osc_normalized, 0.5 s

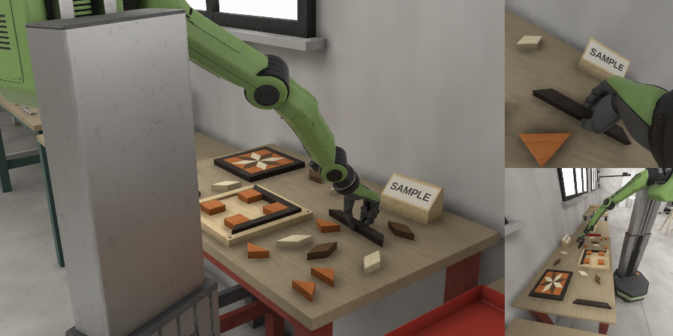R -189 -668 20, 8 -4 -100, -43 -90 0, 19, tips 15 30 124, 23 64 125, 6 64 125, -10 40 61. Base. Camera -806 584 683, 57 -75 -34, -80 -60 -4

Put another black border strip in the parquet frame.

[0.005, -0.026, 0.092, -0.002, 0.006, 0.006, 0.91, 0.000, 0.000, 0.000, 0.000, 0.000, 0.000, 0.000, 0.000, 0.000, 0.000, 0.007, -0.025, 0.000, 0.000, 0.000]
